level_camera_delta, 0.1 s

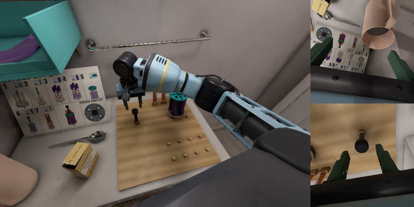R -102 412 393, 0 100 1, -97 0 -23, 52. L -421 199 36, -16 90 39, -93 -1 -37, 110. Base. Camera 560, 0 71 70, 100 0 0

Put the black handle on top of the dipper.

R500502500500500500500 L500500500 B500500500
